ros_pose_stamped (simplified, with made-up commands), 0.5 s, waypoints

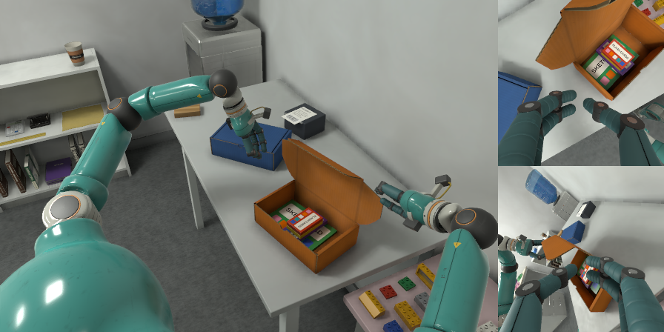R 667 -192 245, 26 88 -41, 52 -48 -70, 12, tips 0 -14 143, 12 15 145, -12 15 145. L 606 172 197, 28 -22 -93, -75 -66 -7, 9, tips 0 12 142, 12 -15 144, -12 -15 144. Base. Camera 32 -522 855, 48 62 -62, 77 -64 -4
right_pose: {position: {x: 0.6673, y: -0.1920, z: 0.2452}, orientation: {x: -0.821, y: -0.169, z: -0.256, w: 0.482}}
right_gripper: {position: 0.0120}
right_thumb: {thumb_x: 0.0000, thumb_y: -0.0140, thumb_z: 0.1425}
right_index: {index_x: 0.0115, index_y: 0.0153, index_z: 0.1445}
right_middle: {middle_x: -0.0115, middle_y: 0.0149, middle_z: 0.1445}
left_pose: {position: {x: 0.6064, y: 0.1723, z: 0.1974}, orientation: {x: 0.893, y: -0.412, z: 0.177, w: 0.040}}
left_gripper: {position: 0.0092}
left_thumb: {thumb_x: 0.0000, thumb_y: 0.0117, thumb_z: 0.1421}
left_index: {index_x: 0.0115, index_y: -0.0145, index_z: 0.1443}
left_middle: {middle_x: -0.0115, middle_y: -0.0148, middle_z: 0.1443}
base: {forward: 0.0000, left: 0.0000, turn_left: 0.000}

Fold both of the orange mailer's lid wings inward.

right_pose: {position: {x: 0.6820, y: -0.1929, z: 0.2356}, orientation: {x: -0.810, y: -0.444, z: -0.260, w: 0.282}}
right_gripper: {position: 0.0236}
right_thumb: {thumb_x: 0.0000, thumb_y: -0.0210, thumb_z: 0.1455}
right_index: {index_x: 0.0115, index_y: 0.0203, index_z: 0.1465}
right_middle: {middle_x: -0.0115, middle_y: 0.0199, middle_z: 0.1465}
left_pose: {position: {x: 0.6793, y: 0.1964, z: 0.2265}, orientation: {x: 0.733, y: -0.639, z: 0.227, w: 0.062}}
left_gripper: {position: 0.0233}
left_thumb: {thumb_x: 0.0000, thumb_y: 0.0207, thumb_z: 0.1455}
left_index: {index_x: 0.0115, index_y: -0.0192, index_z: 0.1462}
left_middle: {middle_x: -0.0115, middle_y: -0.0195, middle_z: 0.1462}
base: {forward: -0.0002, left: 0.0001, turn_left: 0.000}
